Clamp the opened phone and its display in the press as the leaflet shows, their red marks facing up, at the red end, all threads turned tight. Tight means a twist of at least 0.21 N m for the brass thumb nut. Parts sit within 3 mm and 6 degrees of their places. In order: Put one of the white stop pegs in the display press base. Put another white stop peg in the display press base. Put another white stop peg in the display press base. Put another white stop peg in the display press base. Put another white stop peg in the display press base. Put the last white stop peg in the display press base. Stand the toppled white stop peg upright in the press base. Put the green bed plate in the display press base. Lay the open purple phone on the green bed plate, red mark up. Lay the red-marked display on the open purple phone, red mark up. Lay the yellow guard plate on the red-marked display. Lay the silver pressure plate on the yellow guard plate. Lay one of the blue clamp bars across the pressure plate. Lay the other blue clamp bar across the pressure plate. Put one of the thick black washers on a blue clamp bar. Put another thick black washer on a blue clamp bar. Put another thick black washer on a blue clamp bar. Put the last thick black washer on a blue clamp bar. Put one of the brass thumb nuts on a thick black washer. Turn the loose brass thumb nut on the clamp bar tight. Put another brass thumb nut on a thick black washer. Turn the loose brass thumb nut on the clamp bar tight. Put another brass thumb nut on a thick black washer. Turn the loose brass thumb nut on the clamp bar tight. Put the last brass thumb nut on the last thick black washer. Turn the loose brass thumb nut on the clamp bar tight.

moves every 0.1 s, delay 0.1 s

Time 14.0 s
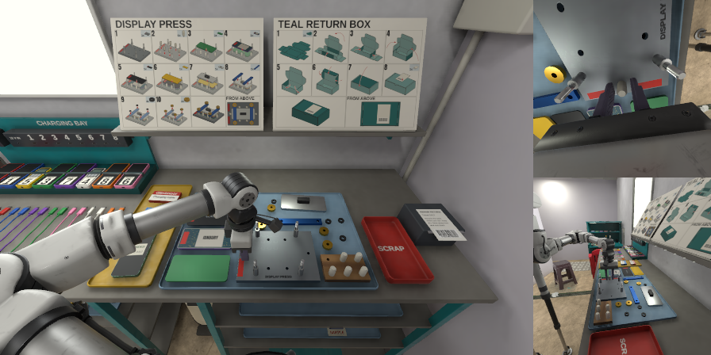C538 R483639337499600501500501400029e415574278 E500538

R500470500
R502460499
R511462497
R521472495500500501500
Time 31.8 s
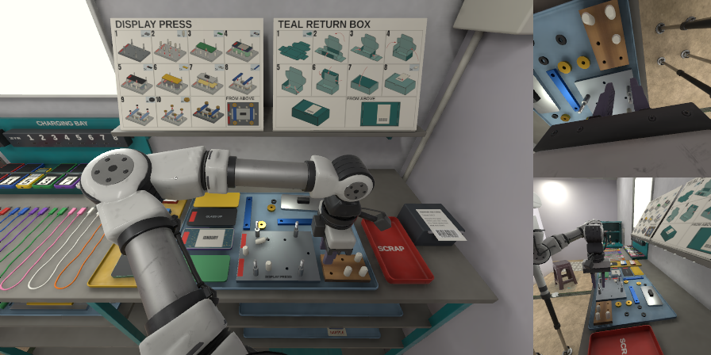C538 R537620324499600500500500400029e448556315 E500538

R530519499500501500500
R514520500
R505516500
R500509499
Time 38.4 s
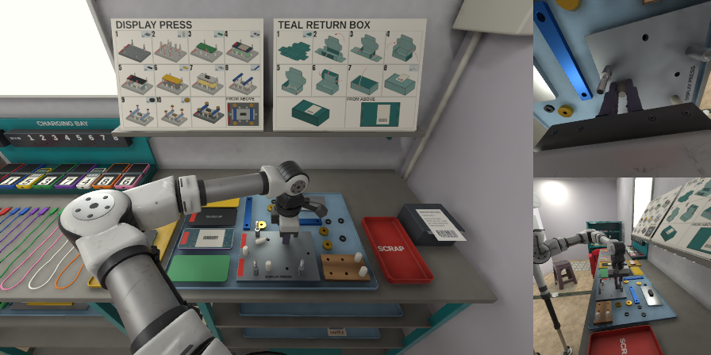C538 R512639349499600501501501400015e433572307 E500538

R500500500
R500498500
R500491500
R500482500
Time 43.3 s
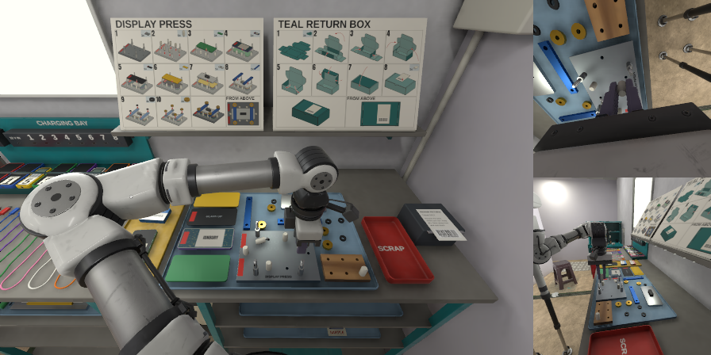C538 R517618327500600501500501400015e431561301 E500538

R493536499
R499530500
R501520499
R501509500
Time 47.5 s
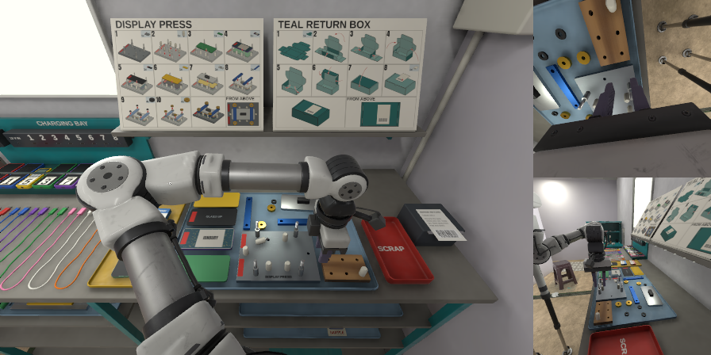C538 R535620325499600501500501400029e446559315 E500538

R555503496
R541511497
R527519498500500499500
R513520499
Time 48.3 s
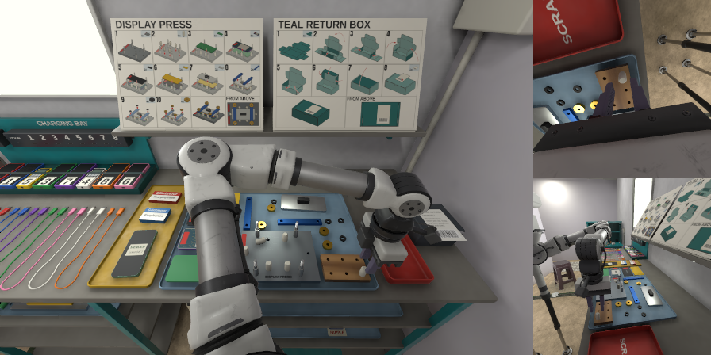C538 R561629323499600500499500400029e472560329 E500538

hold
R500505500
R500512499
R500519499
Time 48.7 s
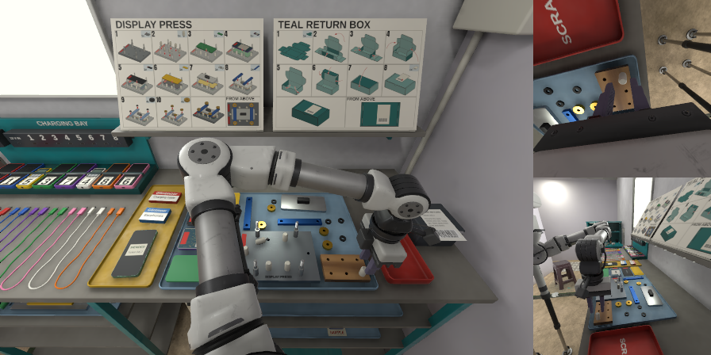C538 R561630323499600501499501400029e472560329 E500538

R500521500
R500518500
R500512500500500500478
R500506500
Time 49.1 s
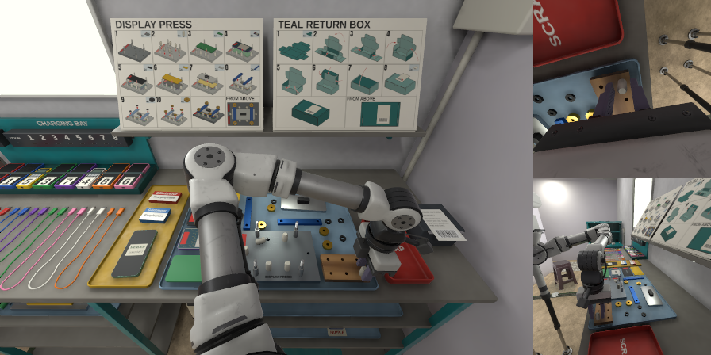C538 R561638323499600500499500400029e473564330 E500538

hold
hold
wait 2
R500499500
R500493500
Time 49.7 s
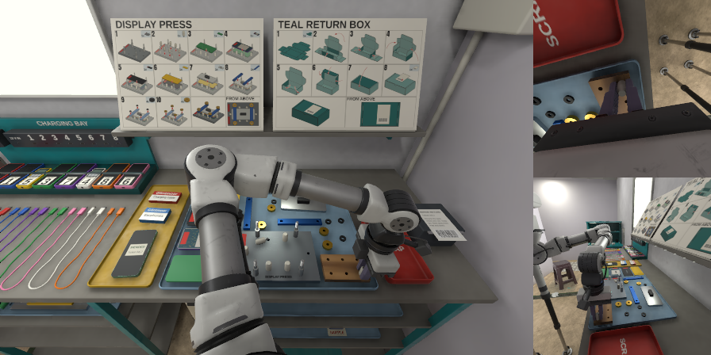C538 R561639323499600500499500400015e473564330 E500538

R500485500
R499475501
R496469502
R487473506
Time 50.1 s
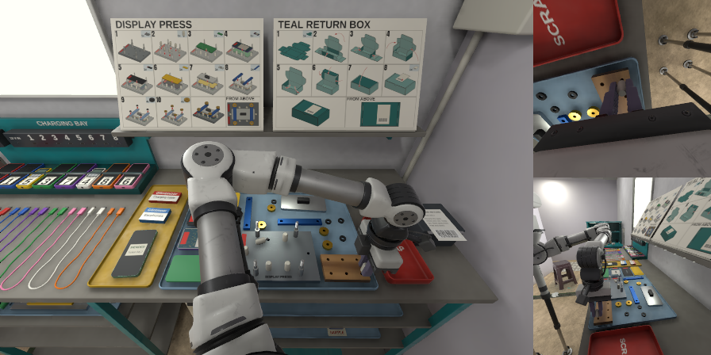C538 R561633323500600501499501400015e472562329 E500538

R475482511
R459492519500499500500
R449498524
R446501525
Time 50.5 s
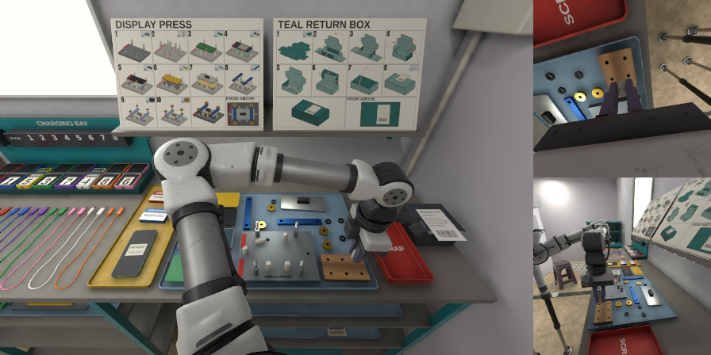C538 R551625328500600501499501400015e461558324 E500538

R450504522
R463513516500499501500
R476521511
R489521506500500500500
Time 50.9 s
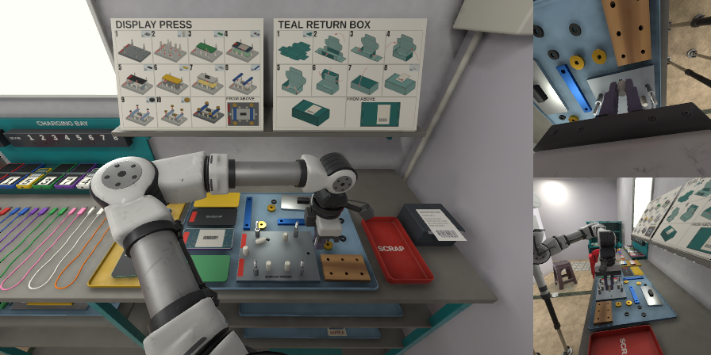C538 R531627337500600500500500400015e444562314 E500538

R496516502
R500508499
hold
R500500500
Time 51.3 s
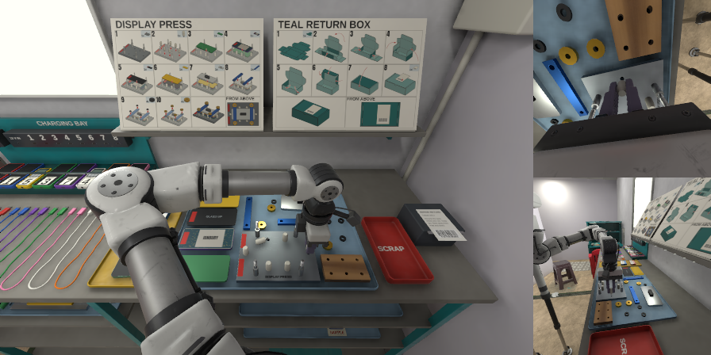C538 R528634338499600500500500400015e442565314 E500538

hold
hold
R501502500
R501505500
R500506500
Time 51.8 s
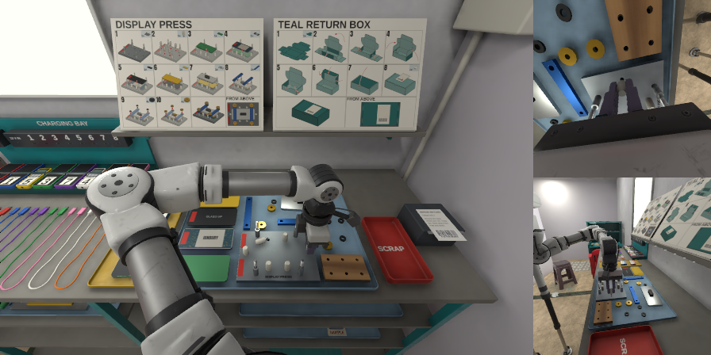C538 R528634338499600500500500400015e442565314 E500538

R500506500
R500505500
R500505500
R500505500
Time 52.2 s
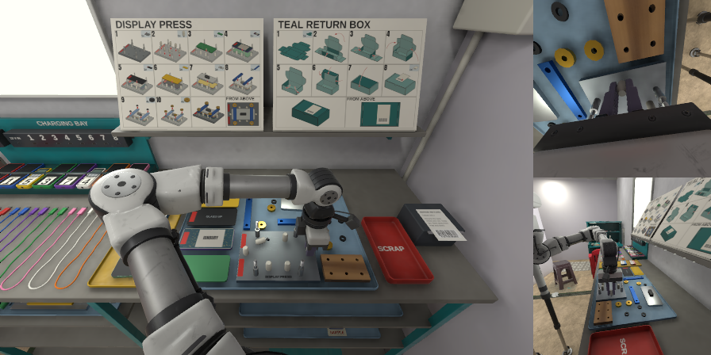C538 R528637338499600500500500400015e442566314 E500538

R500507500
R500508500
R500509500
R500510500
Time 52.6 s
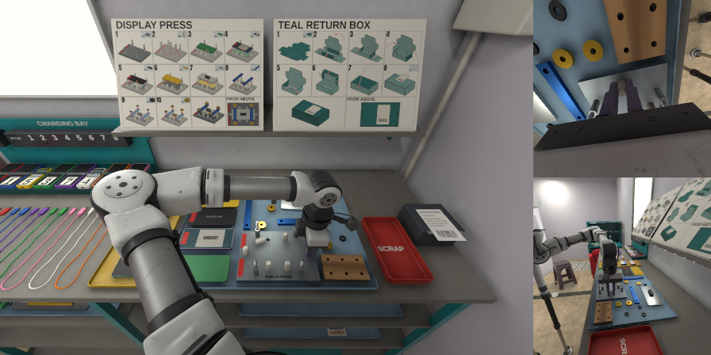C538 R528638338499600501500501400015e442567315 E500538

R500510501
R500510501
R500512500
hold
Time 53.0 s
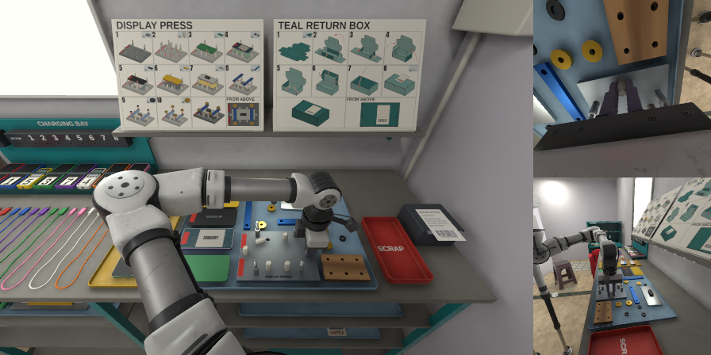C538 R528639338499600501500501400015e442568315 E500538

hold
hold
R500505500e500506501
R500501500500500500514
hold
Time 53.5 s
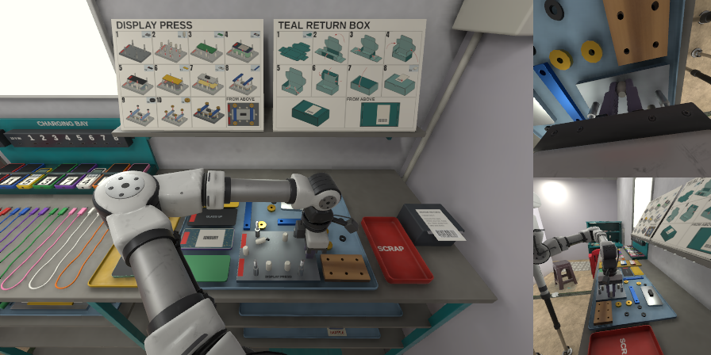C538 R528640338499600501500501400015e442568315 E500538

R500500500
hold
R500499500
R500493500
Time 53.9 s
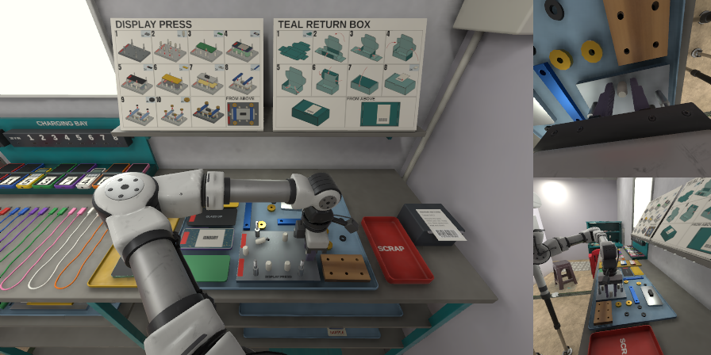C538 R528639338499600501500501400029e442569315 E500538

R499485500
R497477501
R494475502
R482482506
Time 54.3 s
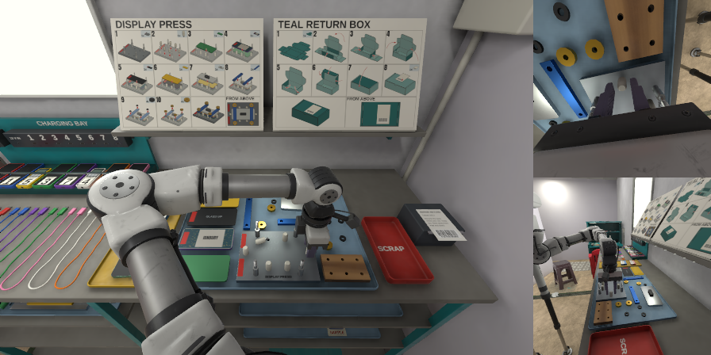C538 R527634338500600501500501400029e441566313 E500538

R469491510
R456498514
R449501516
R452501514
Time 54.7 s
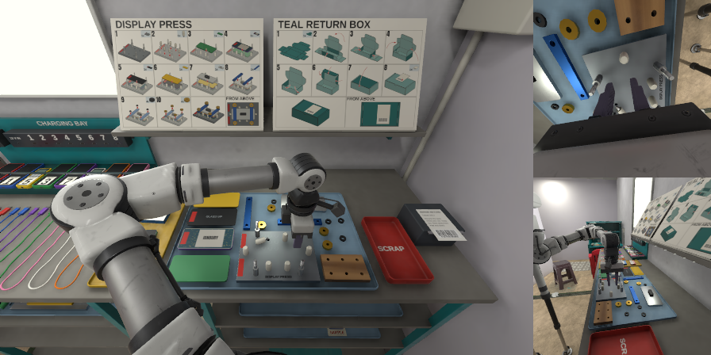C538 R516629342500600501500501400029e433564305 E500538

R461501512
R473501508
R483501505
hold
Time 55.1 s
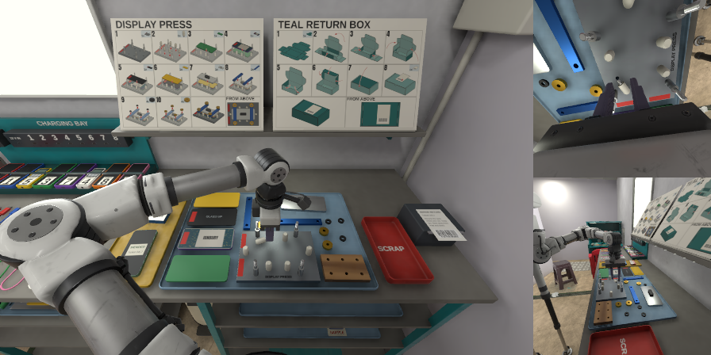C538 R499629346500600501500501400029e425566295 E500538

R498500501
R500500500499500500500
hold
hold
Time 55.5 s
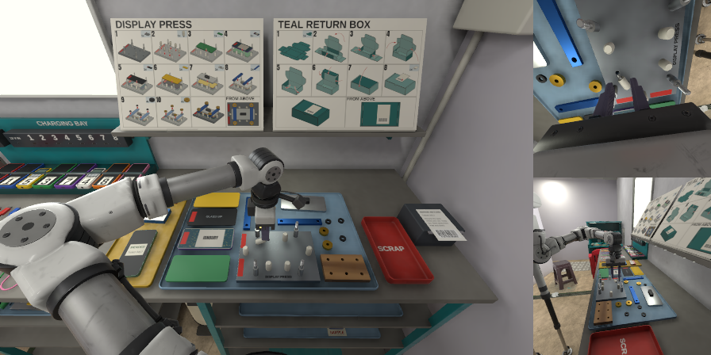C538 R497629347499600500500500400029e424566294 E500538

R498506501
R497513501
R497518500
R499518500
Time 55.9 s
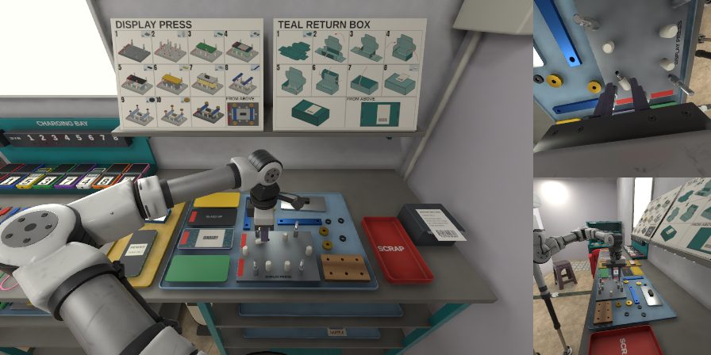C538 R496632347499600500500500400029e424568294 E500538

R500516500
R501513500
R500508500
hold
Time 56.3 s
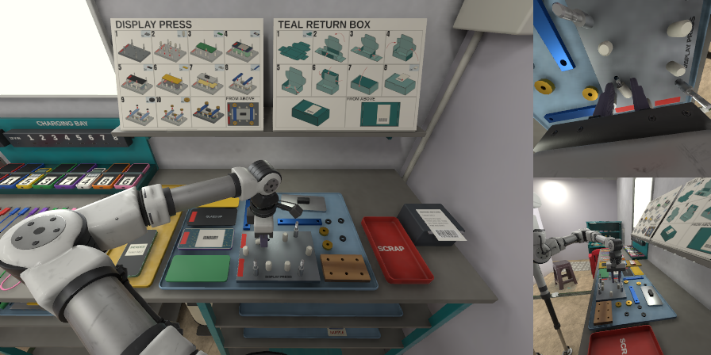C538 R496639347499600500500500400029e424571295 E500538

hold
R500500500500500500479
hold
hold
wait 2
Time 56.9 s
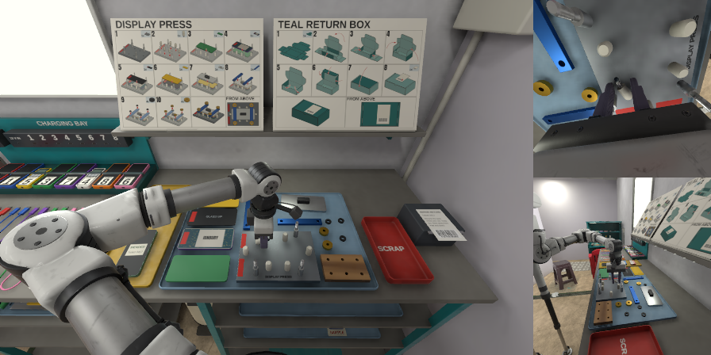C538 R496639347499600500500500400025e424571295 E500538

hold
hold
hold
R500499499
R502497497
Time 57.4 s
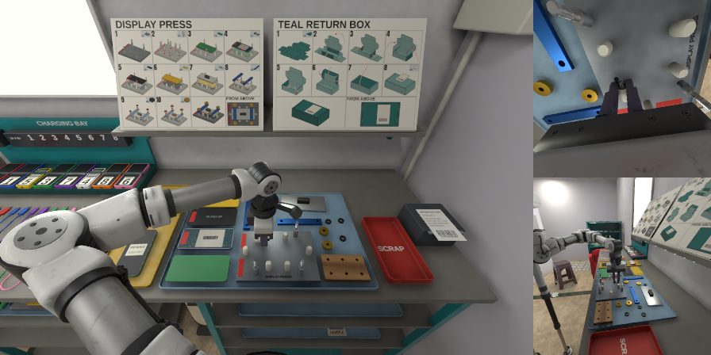C538 R496639347499600500500500400015e424571295 E500538

R505494493
R511495486
R515498481
R513503485
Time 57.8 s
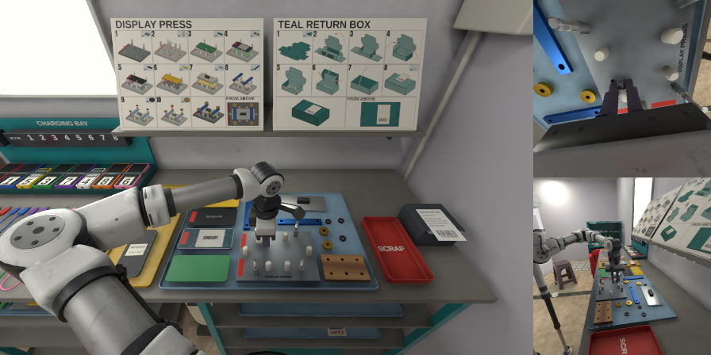C538 R498638344499600500500500400015e424570295 E500538

R507506492
R503505497
R501502499
hold
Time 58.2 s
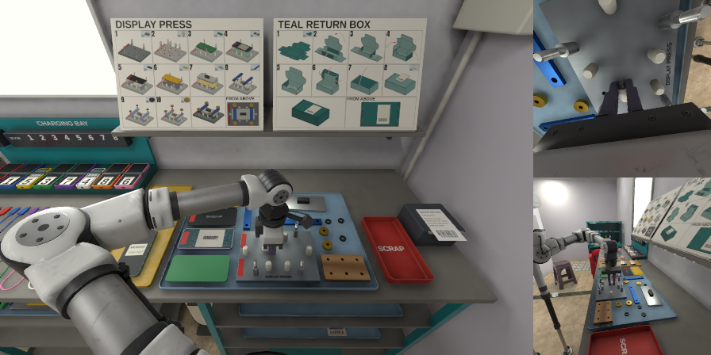C538 R502639340499600500500500400015e424570296 E500538

hold
R500500500500500500512
hold
hold
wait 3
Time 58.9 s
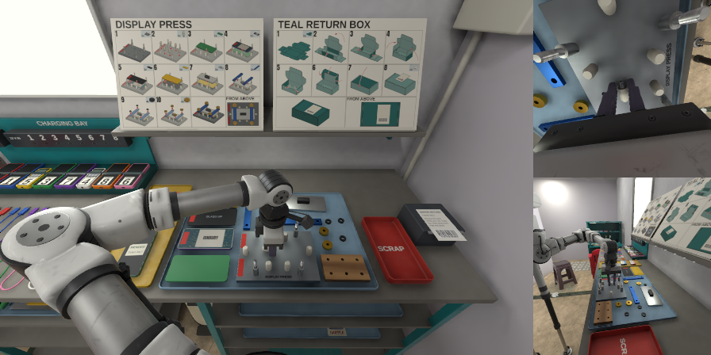C538 R502639340499600500500500400027e424570296 E500538

R500499500
R499496500
R499493500500500497500
R499493500500499486500
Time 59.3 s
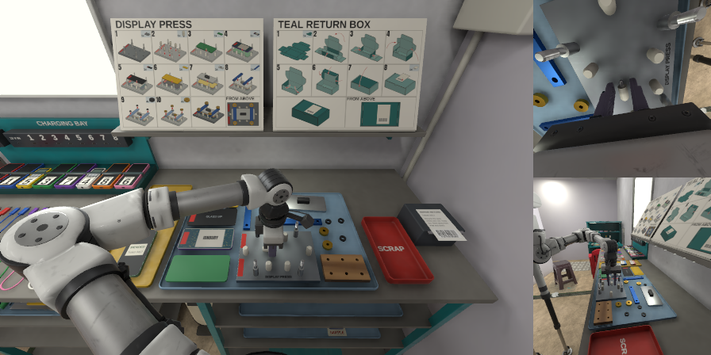C538 R502638340500600500500500400027e424570295 E500538

R500495500500499473500
R499496500500500462500
R498496501501500457500e478582436
R497495502501500457500
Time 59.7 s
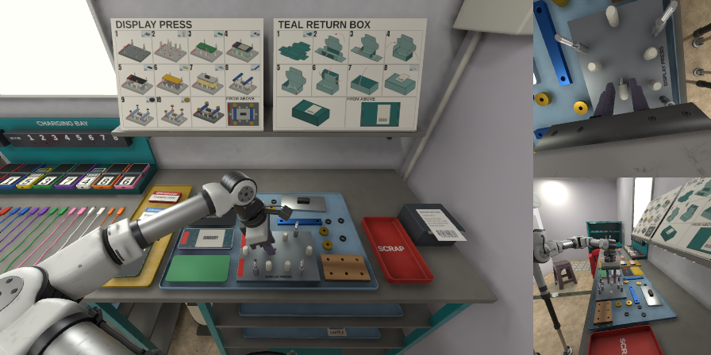C538 R501636340540592500501500400027e415584280 E500538

R496496501500500460500
R496497501500500470500
R498498500500500481500
R499499500500500491500
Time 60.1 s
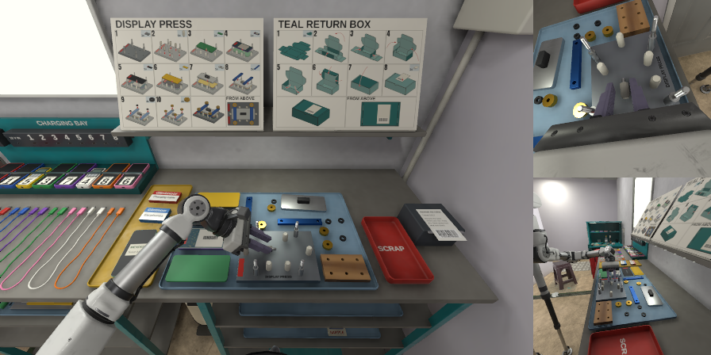C538 R500635340579561501501500400027e415615260 E500538

hold
hold
hold
R500503500
R500506499500501500500
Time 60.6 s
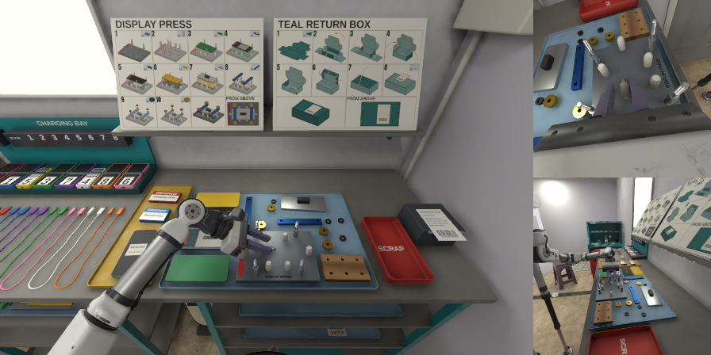C538 R499635340582557501501500400027e416619258 E500538

R499508499
R499507499500501500481
hold
hold
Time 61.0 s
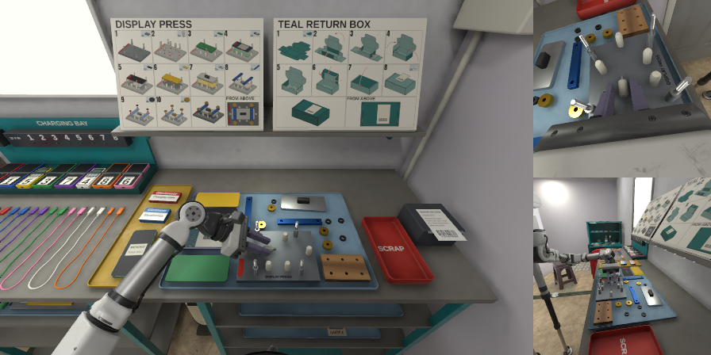C538 R499637340582557500500500400027e417621258 E500538

hold
hold
hold
R500499500
R500493500
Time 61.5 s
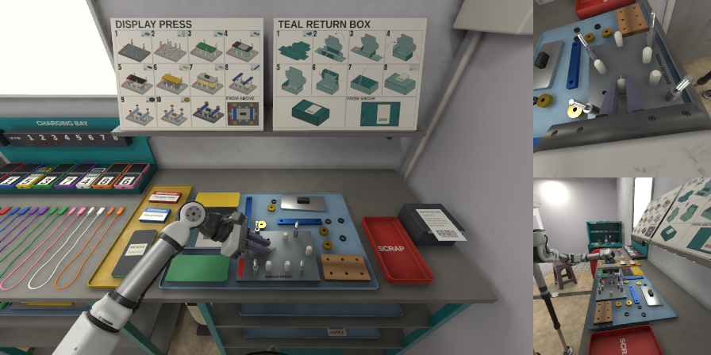C538 R499638340582557500500500400015e417621258 E500538

R500487500500500501500
R501487501499500506500
R502490503499499513500
R502494506499497526500
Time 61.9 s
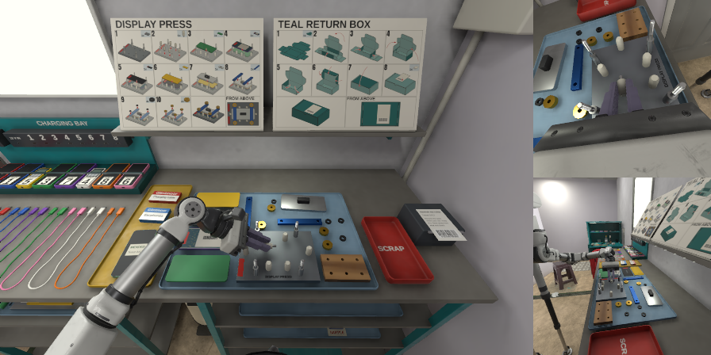C538 R499634340580560500500500400015e415617260 E500538

R501497509499496538500
R501498510499495545500
R500498510498495547500
R499498509497495547500
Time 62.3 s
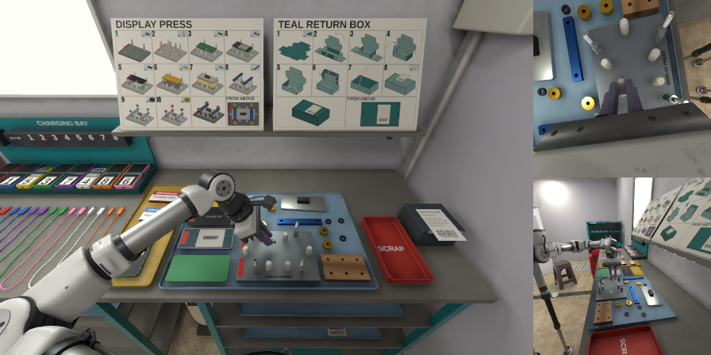C538 R500632343543590501505499400015e414588277 E500538

R498498510496495546500
R498498509495495545500
R498497509495495543500
R499497507496496535500
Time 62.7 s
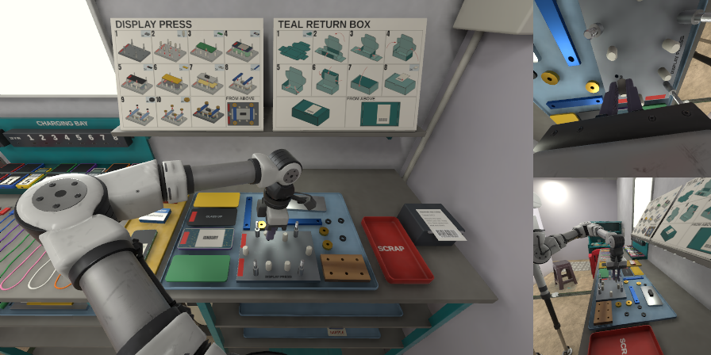C538 R499631347479598496513499401015e435557305 E500538

R499499504497497525500
R500505501498499513500
R501509501
R501508500500500500500
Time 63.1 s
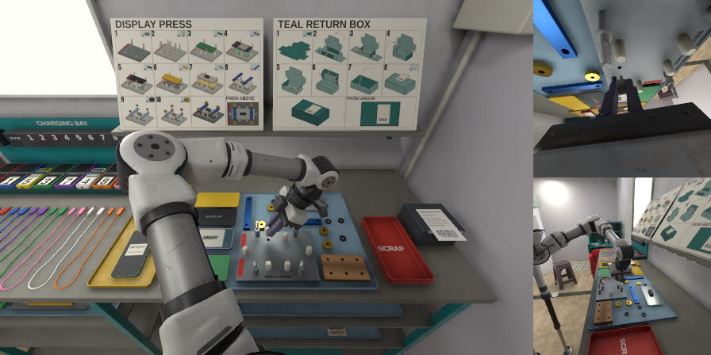C538 R499630349444582490518500402015e455551318 E500538

hold
R500501500500500500500
hold
hold
R501501500
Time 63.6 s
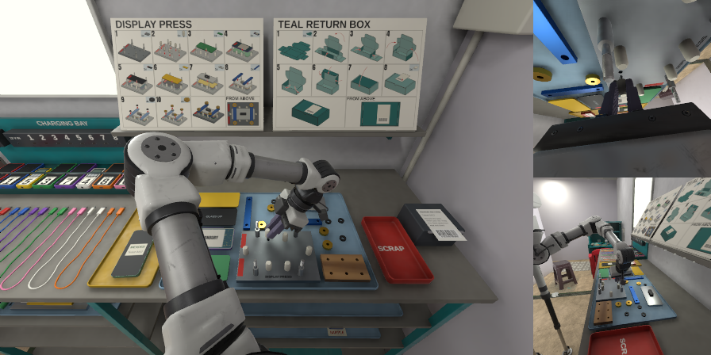C538 R499633349444582490518500402015e456553319 E500538

R501502500
R501504500
R501505500
R500506500
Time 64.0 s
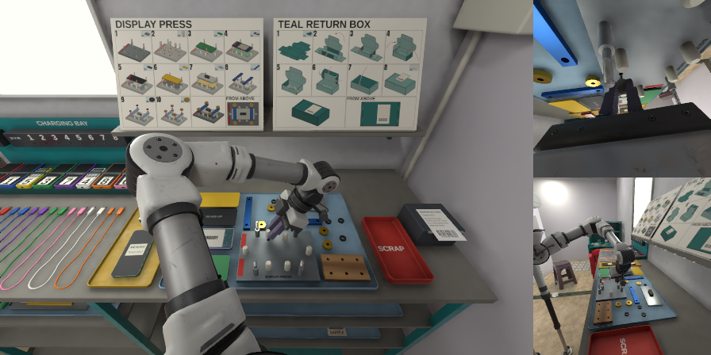C538 R500634349444582490518500402015e456553320 E500538

R500506499
R500506499501500499500
R500507500
R500507500
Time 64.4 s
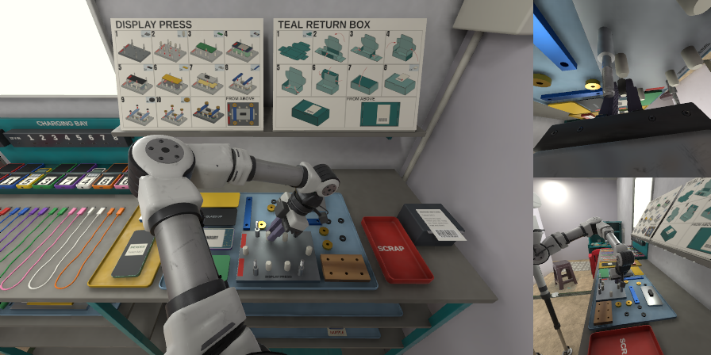C538 R500635349444582491518501402015e456554320 E500538

R500500500
hold
hold
hold
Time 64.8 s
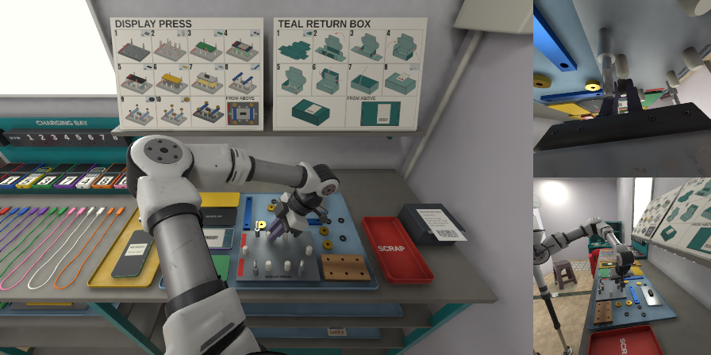C538 R500636349445583490518501402015e456554320 E500538

R500499500500500501500
hold
hold
R499500500
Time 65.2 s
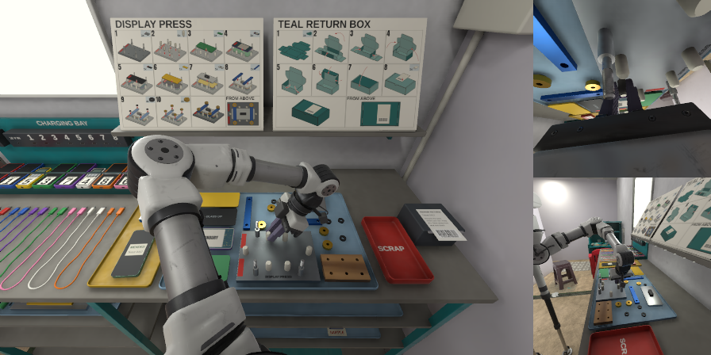C538 R500636349444582491518501402015e456554320 E500538

R499502500
R499504500
R499507500
R499509500499500500500
R499510500
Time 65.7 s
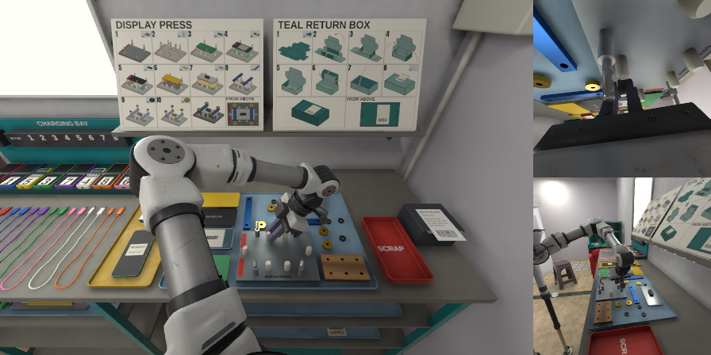C538 R500636349443582491518501402015e457555321 E500538

hold
hold
hold
R499503500500500500500
R499500500500500500510
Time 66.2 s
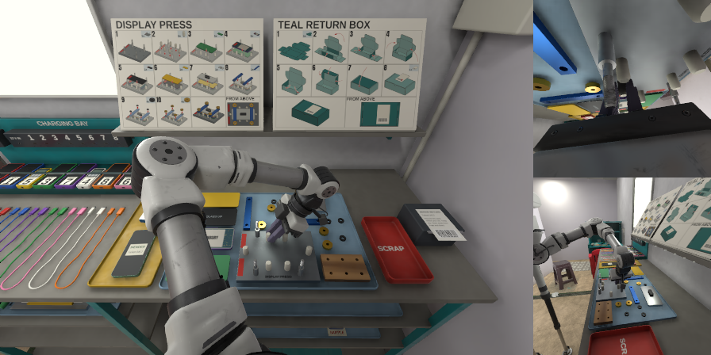C538 R500637349443582490518501402015e457555321 E500538

R499500500499500500508
hold
hold
R500500500
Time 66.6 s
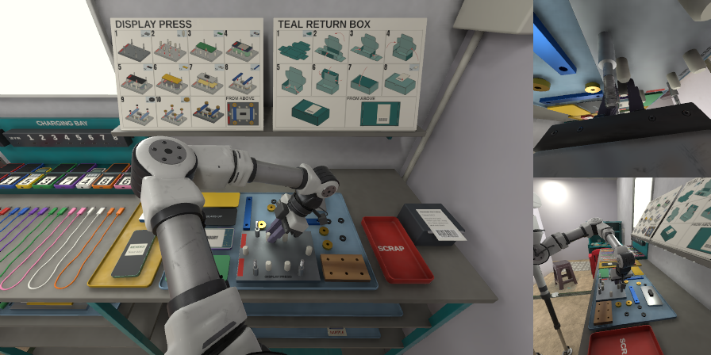C538 R500637349443582489518500402025e457555321 E500538

hold
R501498500
R500492500
R500483500
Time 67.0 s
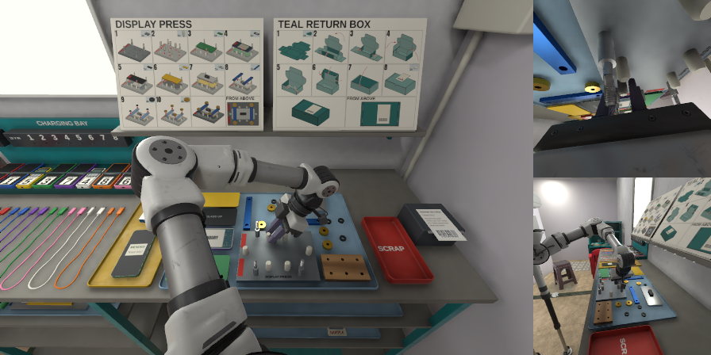C538 R500636349443582489518500402023e457555321 E500538

R499470500
R497461499
R489464495501501497500
R479474490501502493540
